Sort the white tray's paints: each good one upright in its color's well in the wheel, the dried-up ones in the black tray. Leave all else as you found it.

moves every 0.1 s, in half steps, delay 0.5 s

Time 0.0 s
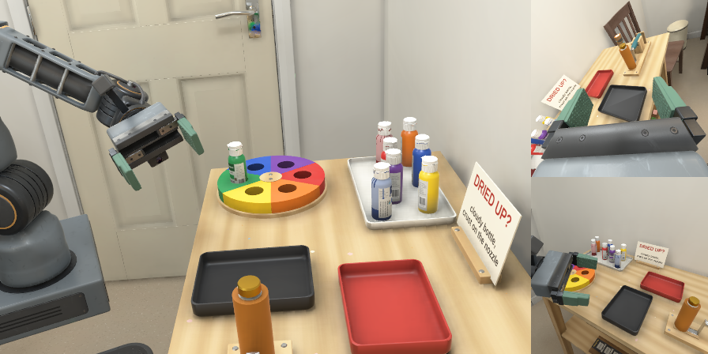C526 R453579431550519415415527456094e352533483

hold
B502500495
B507500482
B514500464
R502500499 B520499449
R501500497 B524499438
B527498433
B527498433
B525498438
B521499449
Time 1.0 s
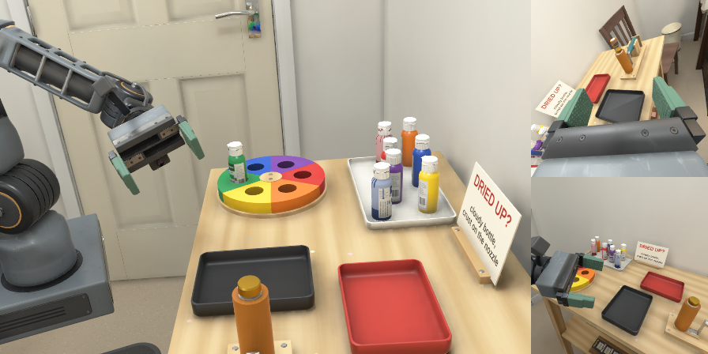C526 R453579426544519412412527462094e355534484

R498500501 B516499462
B509500479
hold
R501500502
hold
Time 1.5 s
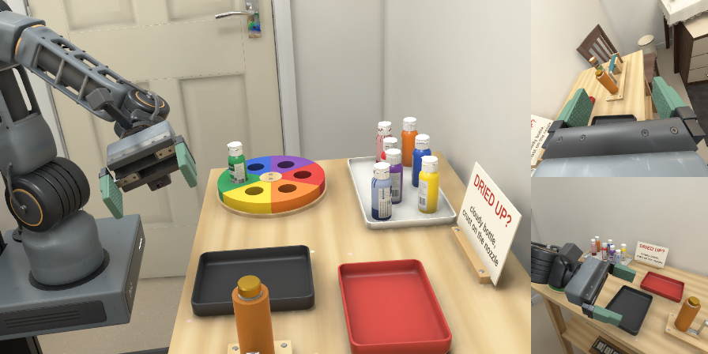C526 R452579406521519404405527484094e370534487

hold
hold
R519502511504494503460
R538506524509488505460
R554508534513480505460
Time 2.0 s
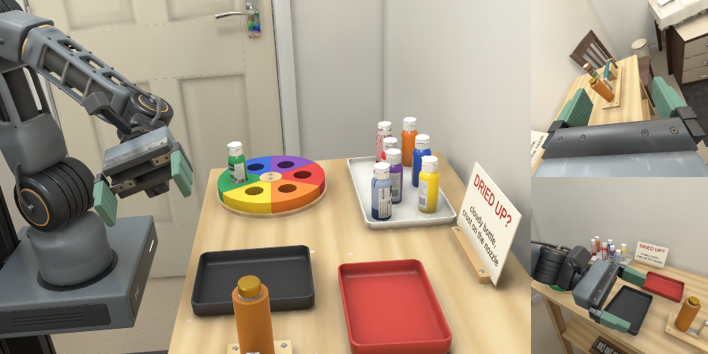C526 R451579402516519403404527490094e375534487

R565508540517474507463
R569510542519472511500
R572510543517470512500
R570510544517470512500
R570510544518470514500
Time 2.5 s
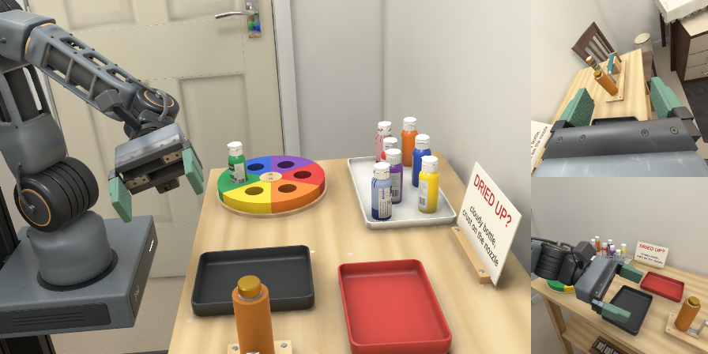C526 R456580406521524405405526485084e376533486

R570510544516470515500
R568510545516470515500
R566510546516470515500
R568510545515470517500
R568510545513470518500
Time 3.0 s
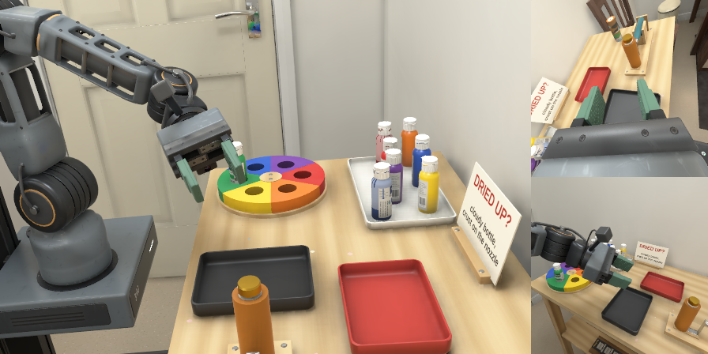C526 R475583417541541419409520464052e378533483

R566510546512470516500
R566510546510468517500
R566510546509470520500
R564510547509470520500
R564510547509470520500
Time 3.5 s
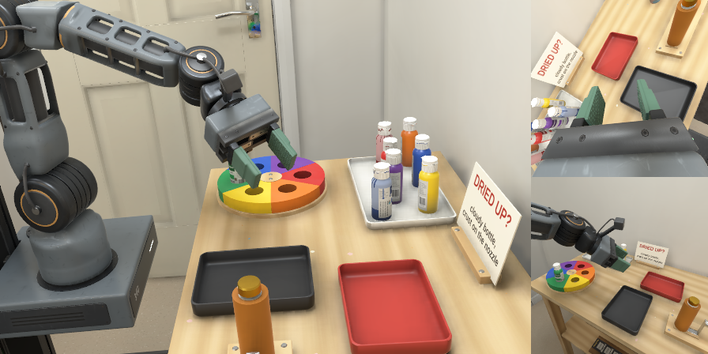C526 R493586429553559439419513443052e387532480

R564508545507470519500
R564510547507470519500
R562510546505470520500
R560508542505472520500
R549506534502478514500
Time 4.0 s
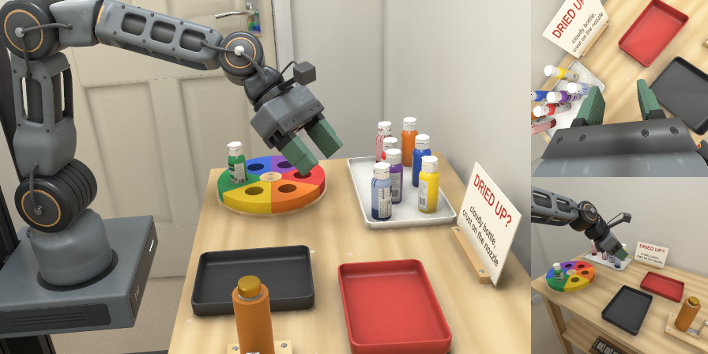C526 R511588442555573460436507424052e401534478

R537504527502486508500
R524502517500492504500
R516502510
R510502506
R506500504501500502500
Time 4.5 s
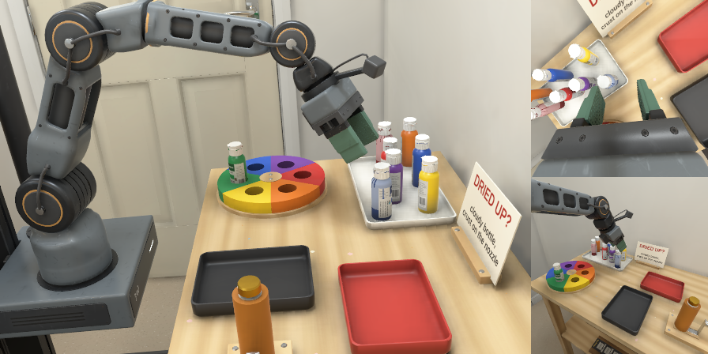C526 R528591454548585478457501410052e418539476

hold
hold
hold
hold
hold
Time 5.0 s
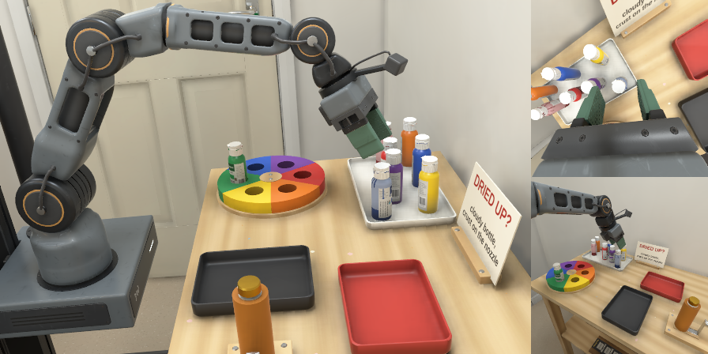C526 R533592458546586480461500408052e426543476

R506520499
R513540498
R516558497
R514562498
R508558498
R502550499499500498477
R500534500
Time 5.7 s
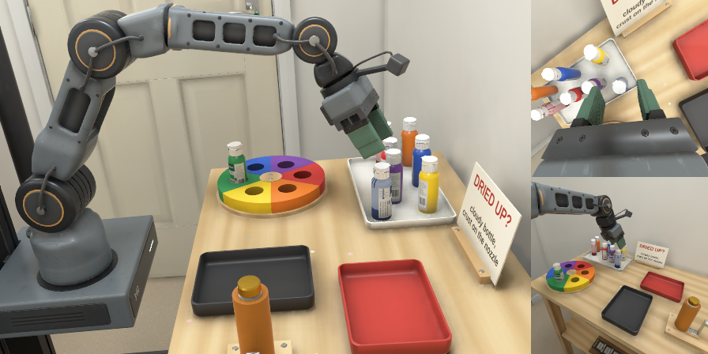C526 R534593458546587481461500408052e427543476

R500520500
R500510500
hold
hold
hold
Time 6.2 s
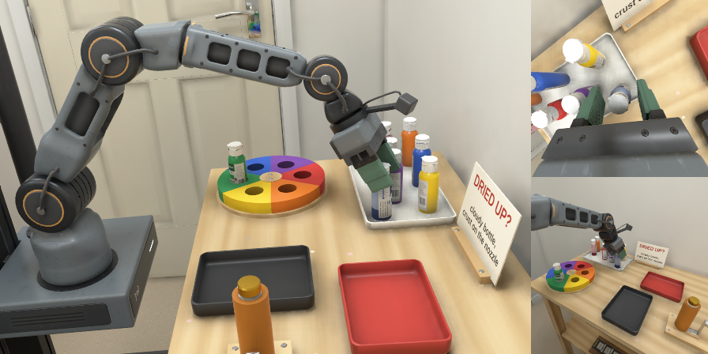C526 R537608457546587481462500408052e431546476

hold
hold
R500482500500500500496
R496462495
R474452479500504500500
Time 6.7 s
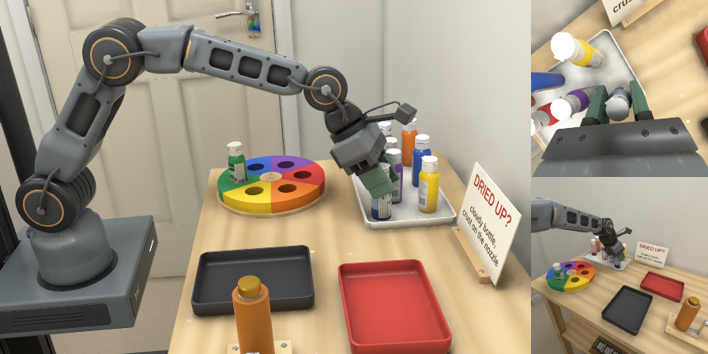C526 R537611457546586480462500408033e432547476

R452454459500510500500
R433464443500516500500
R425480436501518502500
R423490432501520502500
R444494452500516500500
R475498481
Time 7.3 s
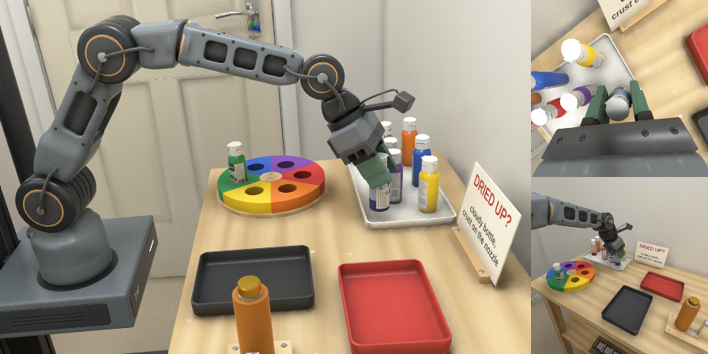C526 R534605455546586480461500408033e429545475

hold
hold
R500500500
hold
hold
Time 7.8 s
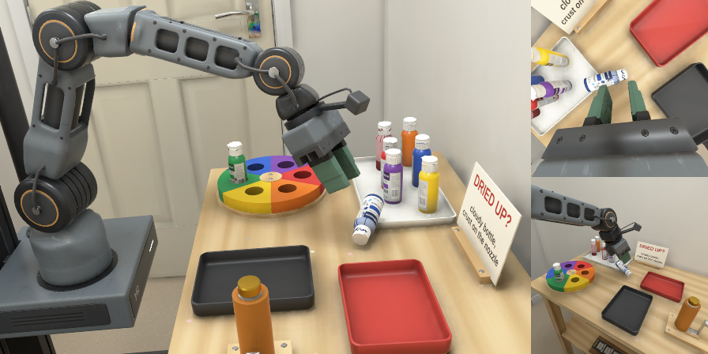C526 R516599440543586474447501415028e415538473

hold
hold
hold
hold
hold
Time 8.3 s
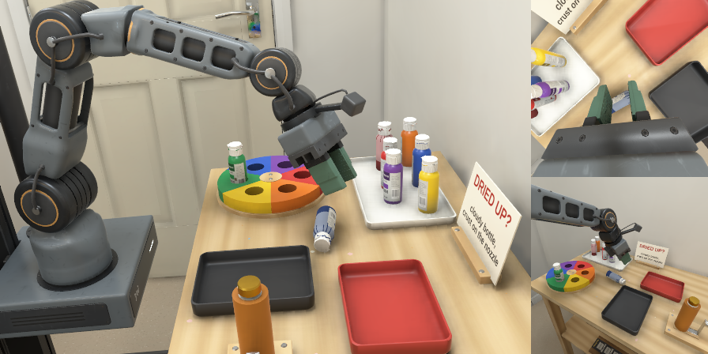C526 R516599439543586473447500415028e414538473

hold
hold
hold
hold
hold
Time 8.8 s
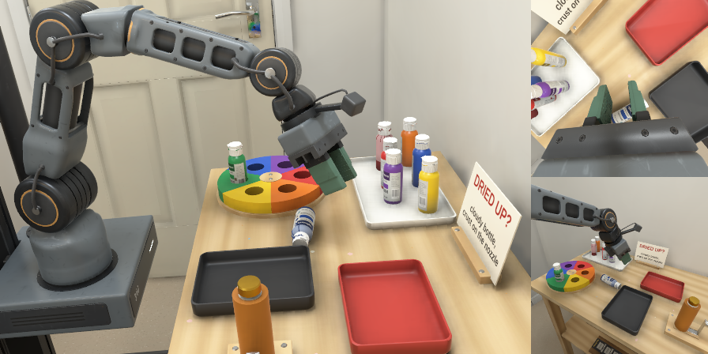C526 R516599439543586473447500416028e414538473

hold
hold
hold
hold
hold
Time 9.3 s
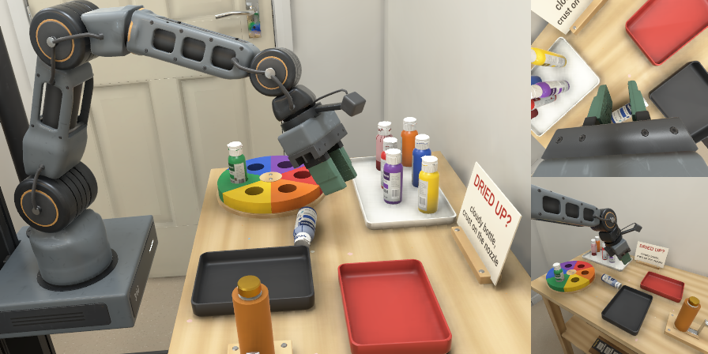C526 R516599439543586473447500415028e414538473

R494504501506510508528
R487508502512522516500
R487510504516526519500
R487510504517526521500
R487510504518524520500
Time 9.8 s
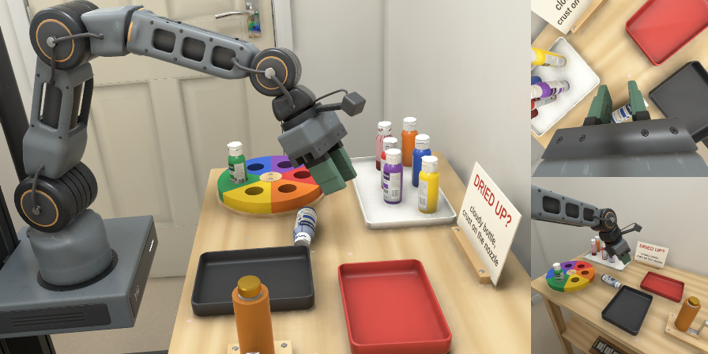C526 R516599439543586473447500416028e414538473

R488510503519524517500
R487510504519526517500
R487508506519526517500
R489508505520526515500
R489508505521524512500
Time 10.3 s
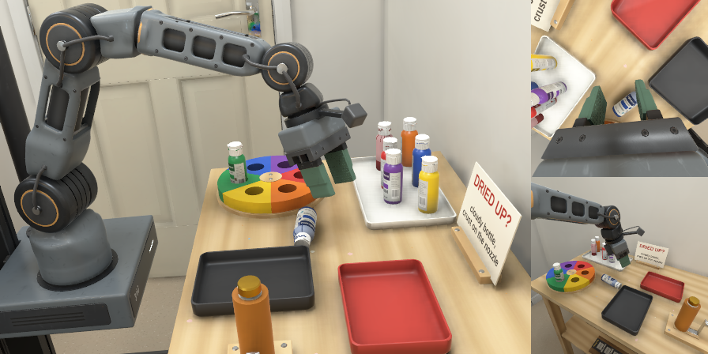C526 R513601440526594476432500426052e419540472

R489508505522526514500
R490508507524526513500
R492508506523526511500
R489506505522524509500
R490506507524524508500
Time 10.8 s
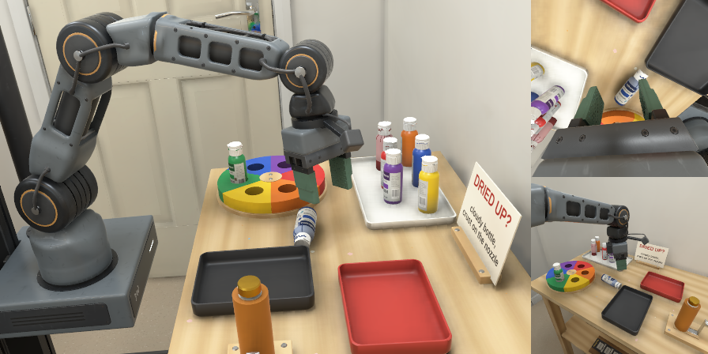C526 R510603441507599490417500445056e425543469

R492506506526526508500
R494506505525526506500
R492506506526526503500
R492506506526524503500
R494504505525524501500
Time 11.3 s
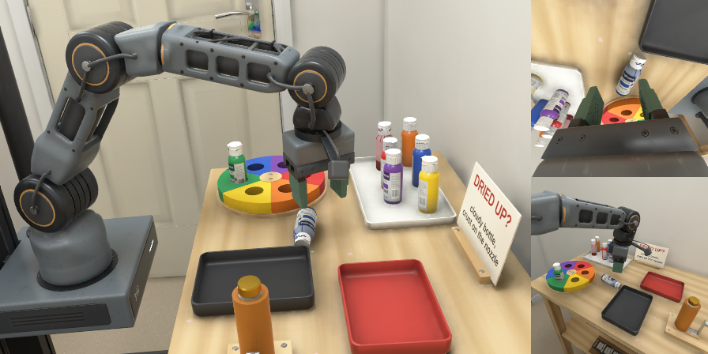C526 R507605443496599511406500467056e429546465

R495506507525524501500
R494506505524526500500
R492506506524526500500
R491506504523522498500
R491508504514514498500
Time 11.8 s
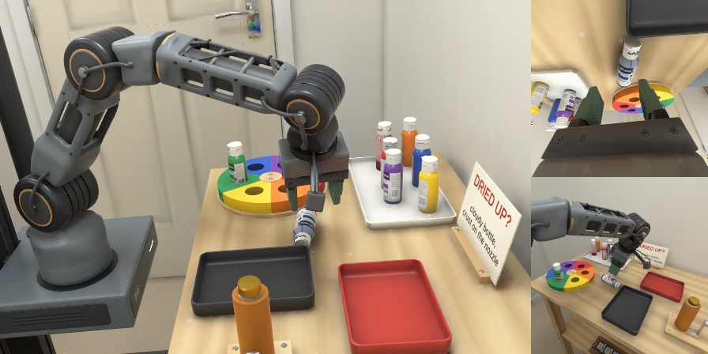C526 R505607445497593535400500491056e430548461

R490510503
R490508503
hold
R498502501
hold
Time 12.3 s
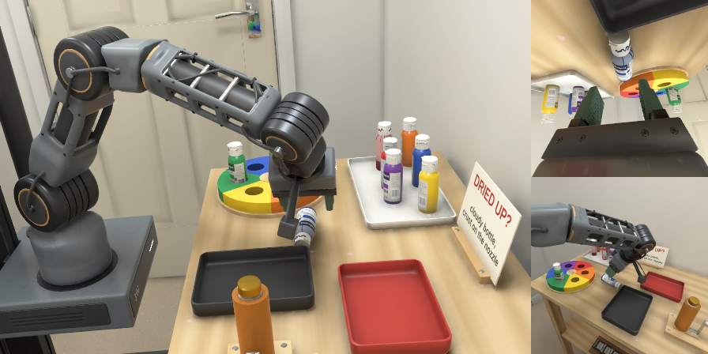C526 R503608447508583555401500514056e427547459

R500500500
hold
hold
R498512501
R496526502
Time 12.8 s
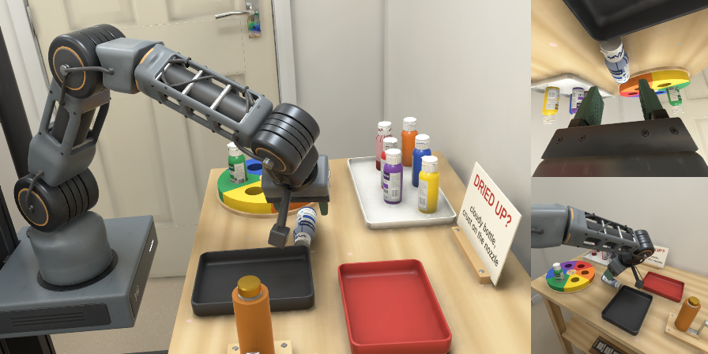C526 R501610447510582557401500516056e425546459

R496536502
R498538501
R498536501
R500528500
R500518500
R500514500
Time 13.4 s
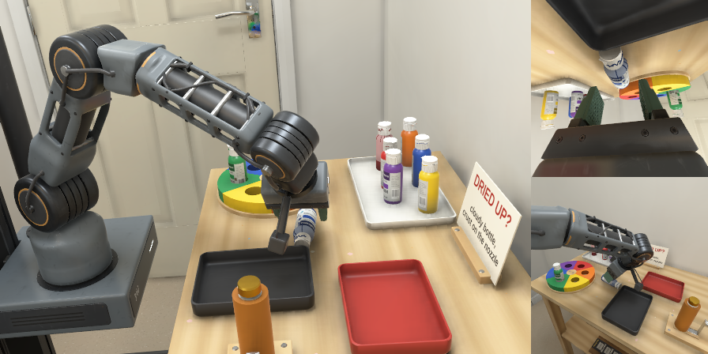C526 R500614447509582556401500516056e425546459

hold
hold
R500500500500500500473
hold
hold
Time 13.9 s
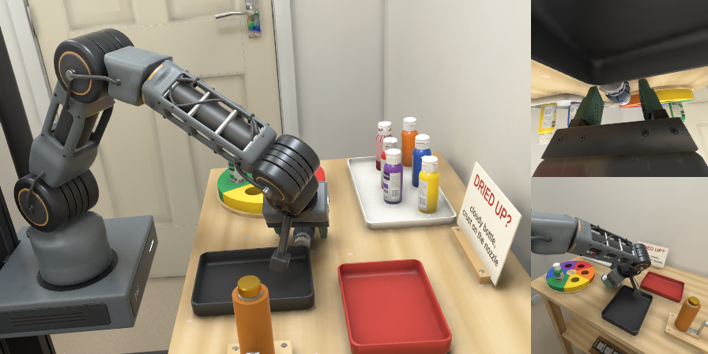C526 R500621447509582556401500516056e427547458

hold
hold
hold
hold
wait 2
R500500500500500500496
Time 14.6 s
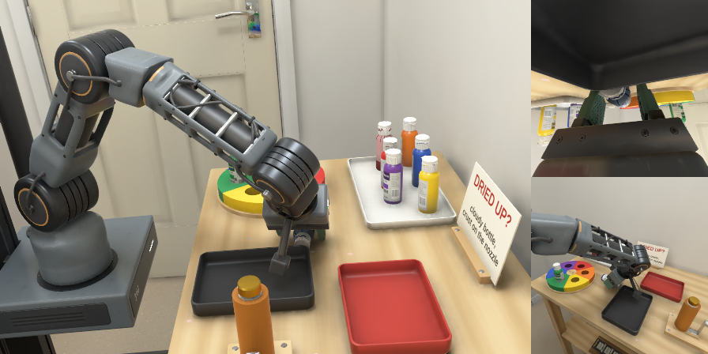C526 R500622447509582557401500516046e427548458

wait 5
R500480500
R500456500
R499434498
R497428495496498500500
R494446483484494503500
R493468472471492505500
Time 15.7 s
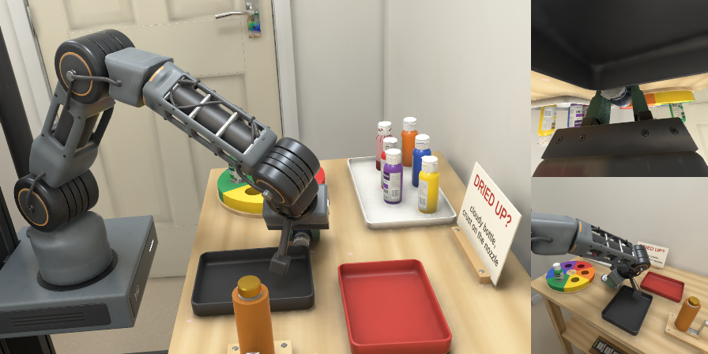C526 R500622447509582557401500516032e427548458

R494486469467492505500
R493492472466490503500
R493494472464490504500
R494496469464492504500
R494496469463492502500
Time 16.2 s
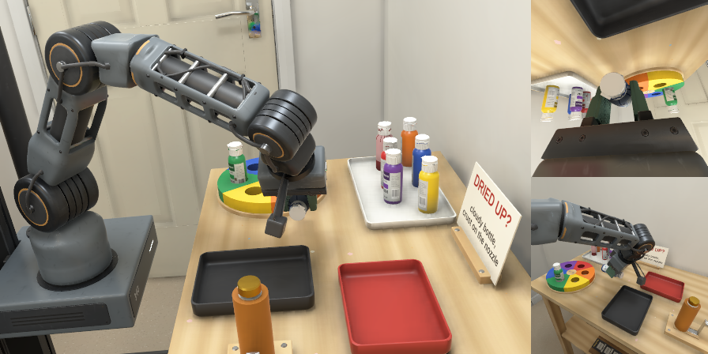C526 R499607445507587550401500514032e424545460

R494496469465490501500
R495496471465490501500
R494496469464492499500
R494494469464492499500
R494496469464490499500
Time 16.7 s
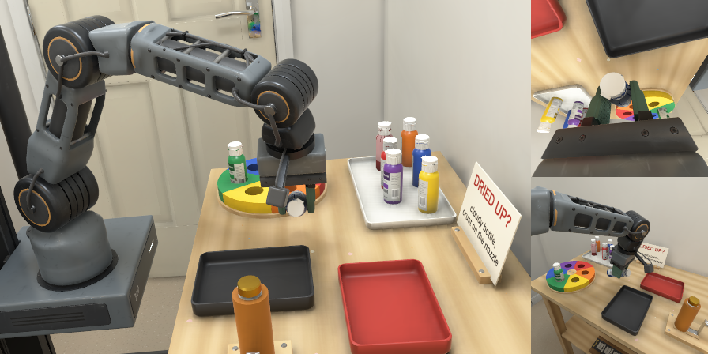C526 R498605436501598519400500505032e422543463

R496496469466490498500
R495496471465492497500
R497496470463492498500
R496494469465490497500
R496496469464490495500
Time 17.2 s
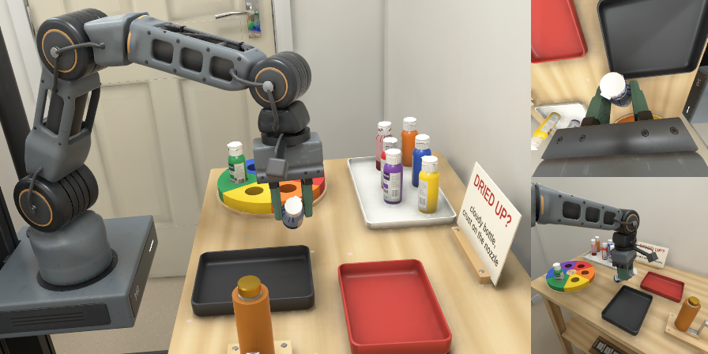C526 R496603428501599486400500496032e419541467

R495496471464492495500
R495496471464492495500
R496494469466492494500
R497496470465490492500
R497500470465490492500
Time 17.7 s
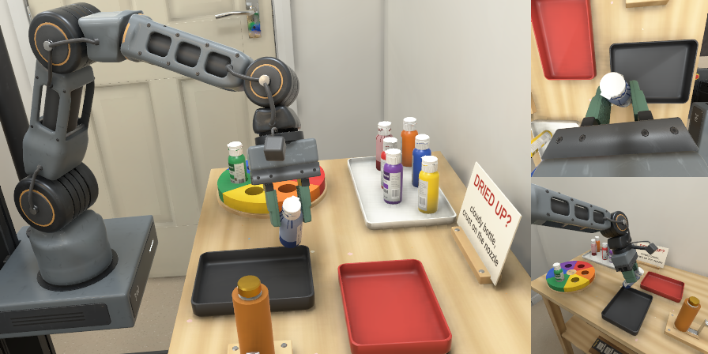C526 R495602420506589455401500486032e415538470

R495504471470492492500
R496510473475494494500
R498514481485496496500
R500514491493498499500
R499510498
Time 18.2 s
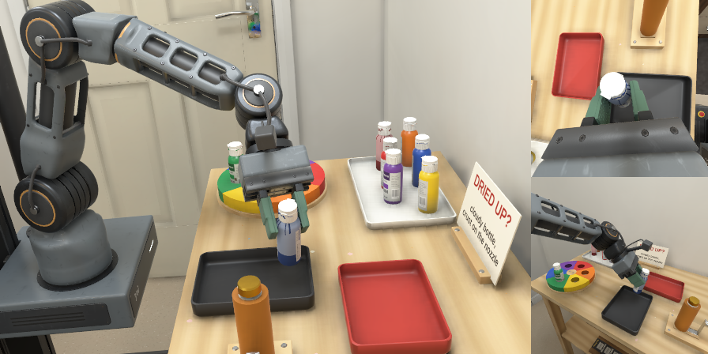C526 R495601412517570430403500477032e411537472

R500506500
hold
hold
hold
hold
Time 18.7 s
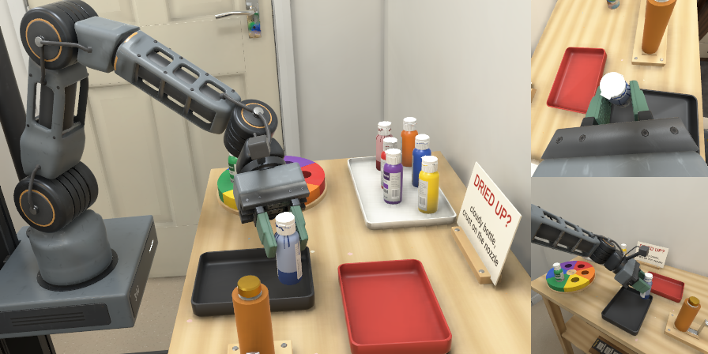C526 R494604407522557421404500473032e412537472

hold
R499510503
R497522504
R497528504
R497528504
R499522503
R501516502
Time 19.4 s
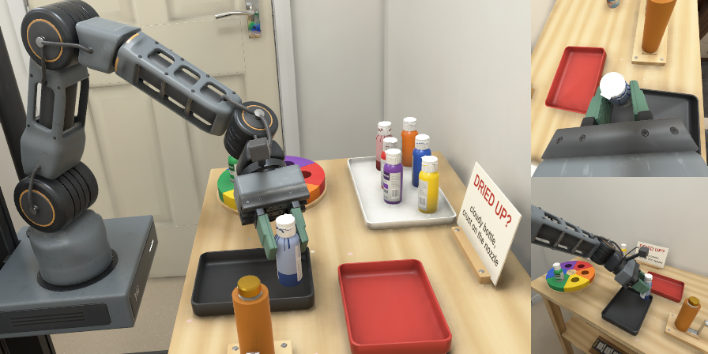C526 R494605407522557421404500473032e412537472

R500508500
hold
hold
R500502500500500500513
hold
